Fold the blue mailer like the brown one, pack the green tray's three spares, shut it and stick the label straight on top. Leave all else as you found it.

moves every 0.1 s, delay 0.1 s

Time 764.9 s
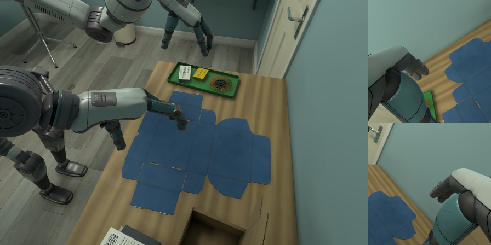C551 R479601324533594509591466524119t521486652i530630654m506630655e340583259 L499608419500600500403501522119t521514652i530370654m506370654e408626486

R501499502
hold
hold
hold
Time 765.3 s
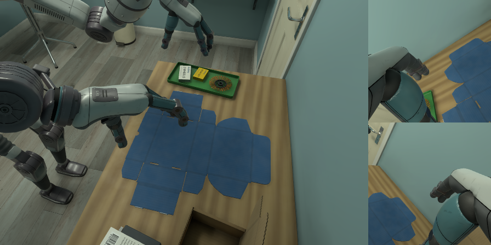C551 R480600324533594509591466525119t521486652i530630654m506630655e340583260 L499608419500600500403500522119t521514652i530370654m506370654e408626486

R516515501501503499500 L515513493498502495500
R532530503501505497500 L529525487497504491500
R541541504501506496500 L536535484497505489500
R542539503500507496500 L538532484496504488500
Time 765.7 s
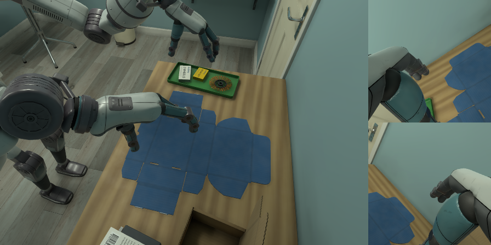C551 R490610325536593508591463519119t521486652i530630654m506630654e346589265 L509616414510599496404511527119t521514652i530370654m506370654e406629485

R540538503500507495500e523523523 L536532483496504488500
R539536504500507495500 L535531483496505487500
R539536504500507495500 L535531484495505487500
R539538504500507495500 L535533484495505487500
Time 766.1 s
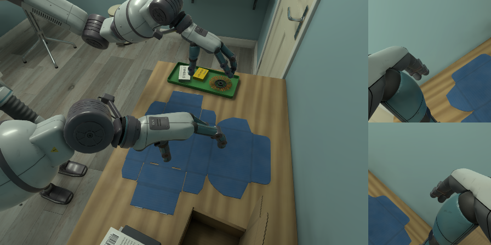C551 R507626326542591505590458510119t521486652i530630654m506630655e356599275 L525629407526596489409528532119t521514652i530370654m506370654e403633482

R540539504500507495500 L536533484496505487500
R540538503500506495500 L536532484496504487500
R539536502500506495500 L535531486496504488500
R536536501500506496500e522518536 L532531487496503490500
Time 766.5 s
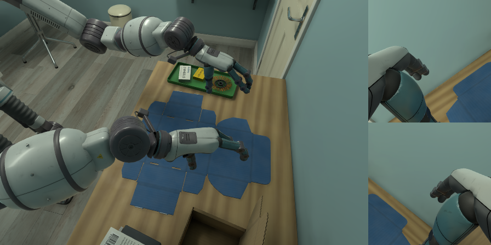C551 R524641326547588502588453502119t521486652i530630654m506630654e366609290 L540643400540590482417544536119t521514652i530370654m506370654e402635477

R532535500500504497500 L529531490498502493500
R527531498 L524529492499501496500
R516519498 L515518495
R506507499
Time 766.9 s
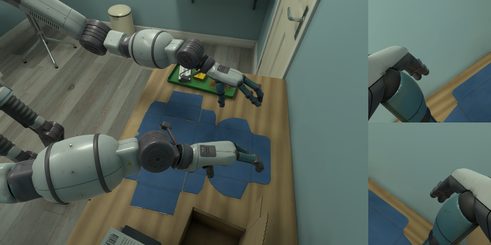C551 R535654326549587500587451499119t521486652i530630654m506630655e374612301 L551654397545587479421549536119t521514652i530370654m506370654e405632471

hold
hold
hold
L501501500
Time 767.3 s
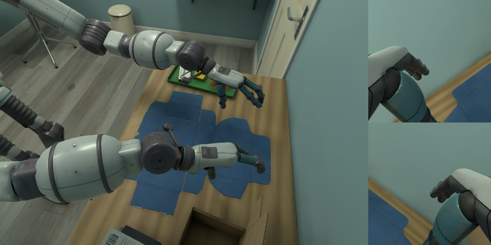C551 R534654326550587500587450499119t521486652i530630654m506630655e374612301 L551653397546587479421550536119t521514652i530370654m506370654e405632471

L502502500
R501501500
hold
hold
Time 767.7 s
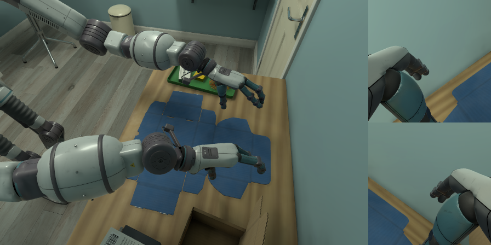C551 R535654326549587500587451499119t521486652i530630654m506630655e374612302 L551654397545587479421550536119t521514652i530370654m506370654e405632471

hold
hold
Le503495507
L500500499e508489516
Le510485521
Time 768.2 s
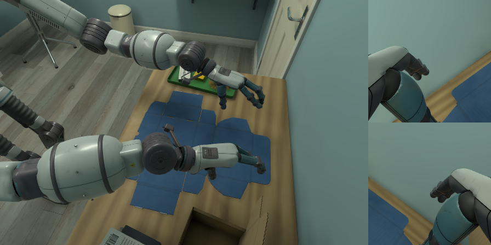C551 R535654326550587500587450499119t521486652i530630654m506630655e374612302 L551654396546587480421550536119t521514652i530370654m506370654e407630474

Le511483522
Le511481521
Le511480520
L500499500e511480518
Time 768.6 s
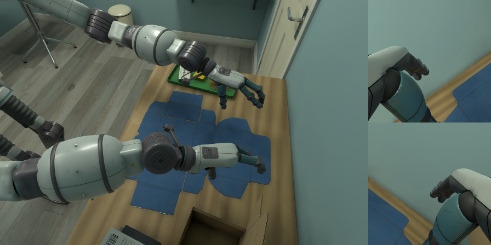C551 R535654326550587500587450499119t521486652i530630654m506630654e374612302 L551654396546587480421550536119t521514652i530370654m506370654e411622482

Le511479516
Le511478515
Le510477513
Le510478512
